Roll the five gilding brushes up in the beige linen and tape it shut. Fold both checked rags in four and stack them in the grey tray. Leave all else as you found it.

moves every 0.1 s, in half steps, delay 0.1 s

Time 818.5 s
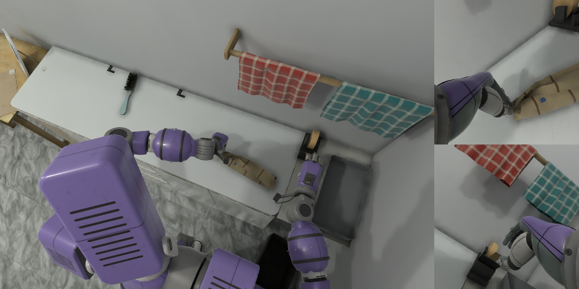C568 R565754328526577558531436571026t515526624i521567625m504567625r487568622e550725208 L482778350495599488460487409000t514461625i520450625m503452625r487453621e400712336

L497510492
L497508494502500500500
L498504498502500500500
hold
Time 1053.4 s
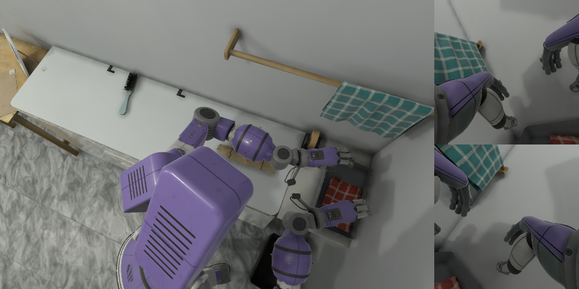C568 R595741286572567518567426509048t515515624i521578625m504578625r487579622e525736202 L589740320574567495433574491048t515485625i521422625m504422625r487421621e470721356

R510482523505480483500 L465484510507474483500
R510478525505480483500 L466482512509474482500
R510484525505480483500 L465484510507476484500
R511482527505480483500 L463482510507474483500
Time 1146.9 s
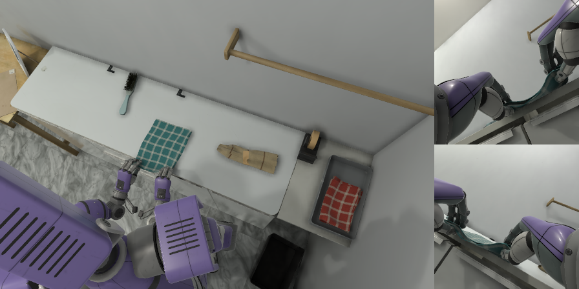C568 R420786332504558581514419557000t516541622i521557625m504556624r488553621e485754264 L389787343536540584490591461001t515462625i521446626m504446625r487448622e334730272

Lt500495500i500506499m500505500r500505499
Lt500493500i500506498m500506500
Lt500493499m500502499
Lt500489497i499507498m500503498
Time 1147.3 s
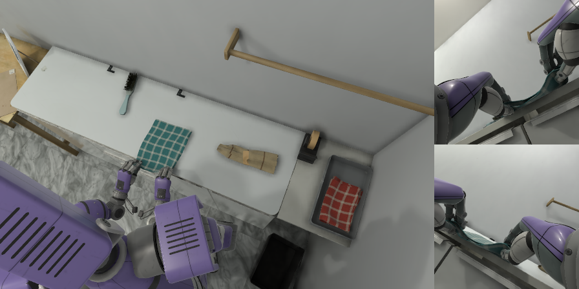C568 R420786332504558581514419557000t516541622i521557625m504556624r488553621e485754264 L389787343536540584490591461000t515463626i522448626m504449627r487453621e334730272

Lt501485494i498510496m500505497
Lt501485495i498511496
hold
Lm501504498
hold
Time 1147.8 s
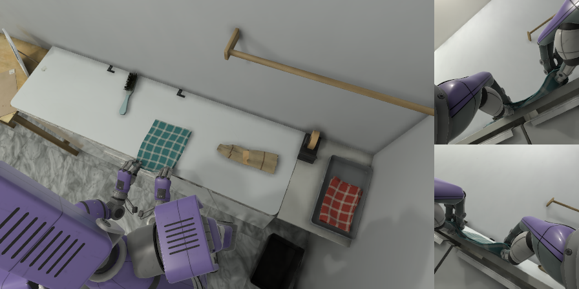C568 R420786332504558581514419557000t516541622i521557625m504556624r488553621e485754264 L389787343536540584490591461000t515463626i521450626m504450626r487453621e334730272

hold
R500498502 L500496502498500500500t502480493i498511495m501505497
R500494502498500500500 L501492504496502501500
R503488504 L501486506496502501500t502479493i499512495
R503486504496502501500 L503482506494500501500
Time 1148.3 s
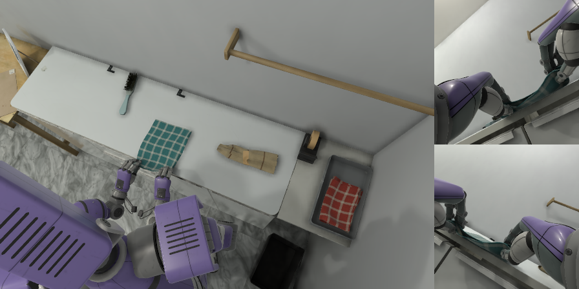C568 R420785333504559581514419558000t516541622i521557625m504556624r488553621e485754264 L389786343537542583490591459000t514462626i520448626m504449626r487453621e333729272

R503486506 L501482506494500501500
R503484506498500500500 L501482506494502501500
R503484506498500500500 L503482506494502501500
R503486504496502501500 L501482508494502503500
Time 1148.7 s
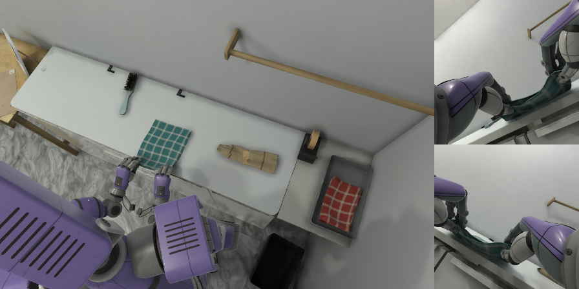C568 R421781334504560580515421559000t516541622i521557625m504556624r488553621e487753264 L390782345537546580489588454000t515462626i523449626m505449626r487453621e328725273

R503486504 L501482508494500503500
R503486506498500500500 L503482506494500501500
R503486506496500501500 L503480506494502501500
R503484506 L503482508494502501500
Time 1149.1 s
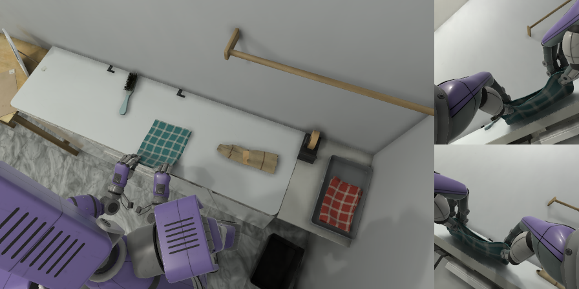C568 R421778335504563578516423561000t516541622i521557625m504556624r488553621e488753265 L391778346537551578487586450000t515462626i523449626m505449626r487453621e325721273

R503488504498500500500 L501486506
R502492502 L501490504498500500500
L500494502498500500500
hold
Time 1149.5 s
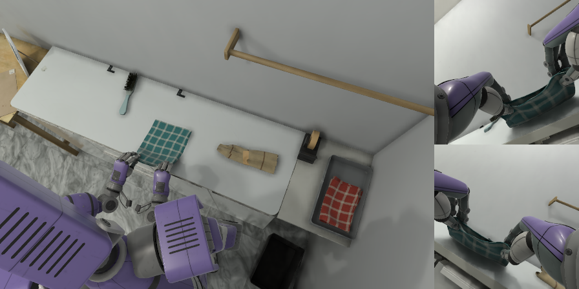C568 R422776335504563577516423562000t516541622i521557625m504556624r488553621e489753265 L391775347537552577487585449000t515462626i523449626m505449626r487453621e324719273

hold
hold
hold
R501492506498502500500 L503492504498500500500
R502482510496502501500 L506482509496502501500
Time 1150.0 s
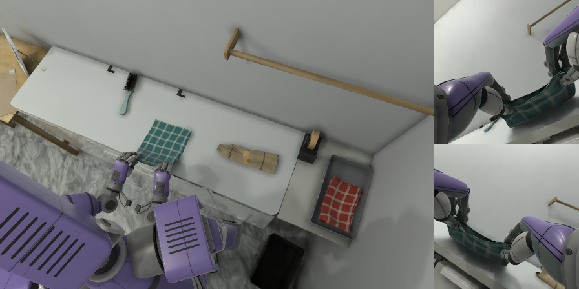C568 R422776336505564577516424562000t516541622i521557625m504556624r488553621e488753265 L391775347537553576486584448000t515462626i523449626m505449626r487453621e323718274

R505472515496500501500 L505470517494502501500e490474514
R508466521494500503500 L506464523492500503500e488468514
R506462521494502503500 L506462523492500503500e488470510
R506462521494502501500 L506462521492500501500e490470510
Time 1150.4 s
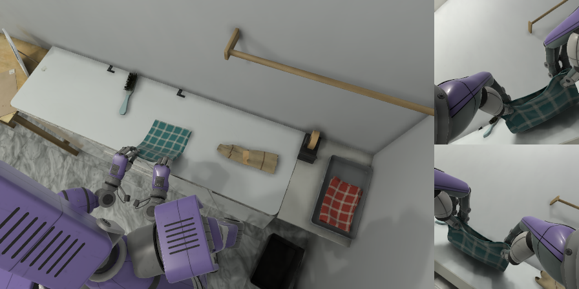C568 R423769340504567574518427565000t516541622i521556625m504556624r488553621e490752267 L392768352536557573485581444000t515462626i523449626m505449626r487453621e321712276

R506462521494500501500e503496520 L506460521492502501500
R503462520494500501500e501496520 L504458524492502503500
R503460520494502501500e497498519 L504458522490500504500
R501460520494502503500 L501458520490500504500
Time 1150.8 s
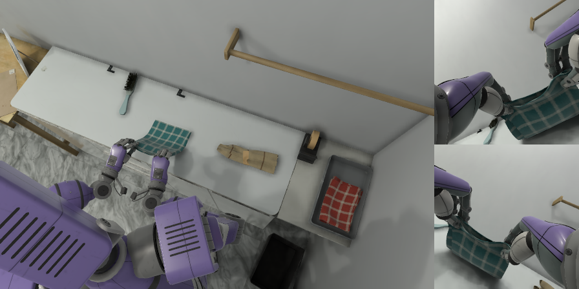C568 R424761344504570571519429568000t516541622i521556625m504556624r488553621e490752270 L393760356536562570483578440000t515462626i523449626m505449626r487453621e319707278

R501458520494502503500 L501456518490502502500
R501456518494500501500 L501456516492502501500
R501458516494500501500 L500458514494500503500
R499456516494500503500 L498456514494500503500e493460507
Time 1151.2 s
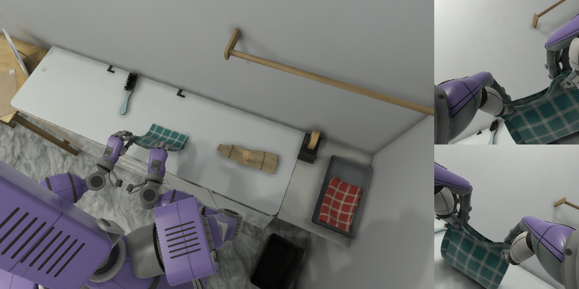C568 R424751348503574567521434572000t516541622i521556625m504556624r488553621e487752274 L393750360535567565481573434000t515462626i523449626m505449626r487453621e316698279

R499456516494500503500 L496456513494500501500e493458507
R499460516496500501500 L496458513494500501500
R497458517496500501500 L496458513494500501500
R495456517494500501500 L494456513496500501500
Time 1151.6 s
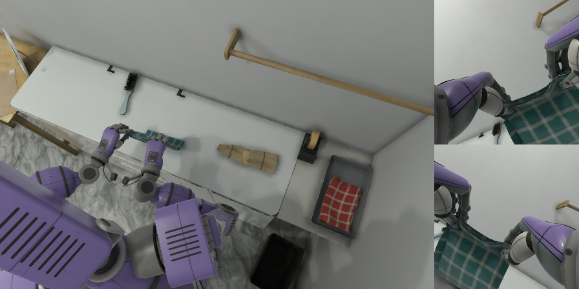C568 R424742352502576564521437574000t516541622i521556625m504556624r488553621e483751279 L393740363534571562480570431000t515462626i523449626m505449626r487453621e315689280

R495458515494500501500e473496533 L492458512494500503500
R492458514496500501500e471494533 L492458512494500503500
R490458512496500501500e467494530 L492458510494500501500
R488458510494500503500e462492529 L487458508494500501500
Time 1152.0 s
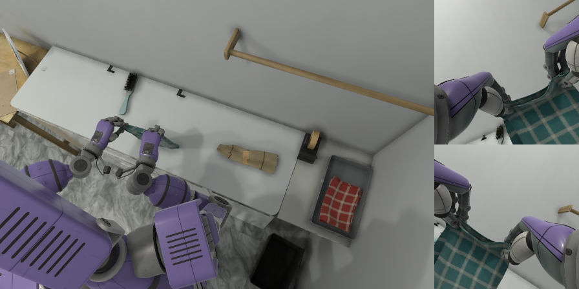C568 R422732355502579561522440577000t516541622i521556625m504556624r488553621e476750286 L391731365534574559479567428000t515462626i523449626m505449626r487453621e314680280

R485458507e460490527 L483460505
R483458505498500500500e458488528 L480458503
R478462502e458488526 L477460498498500500500
R475464498e457488522 L475464494
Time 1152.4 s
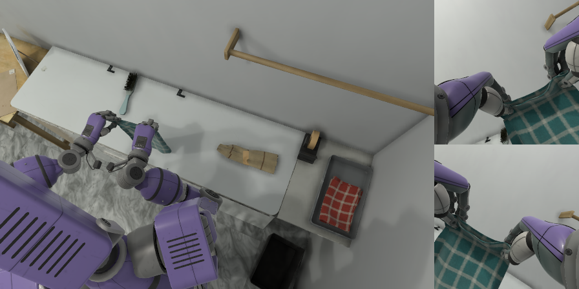C568 R419725356501580559522442578000t516541622i521556625m504556624r488553621e470749290 L387723366533575558479565427000t515462626i523449626m505449626r487453621e312675278

R473466495498500500500e455486520 L470466493
R472470493 L470470489498500500500
R474478492 L474478488
R481484493 L482486491
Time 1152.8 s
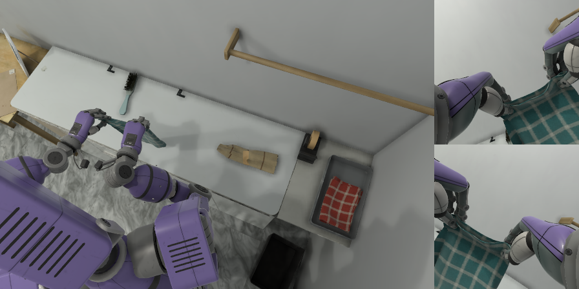C568 R412717354501581559522443579000t516541622i521556625m504556624r488553621e459746295 L380716363533576557479564426000t515462626i523449626m505449626r487453621e308668271

R491492495 L491492497
L498498500
hold
hold
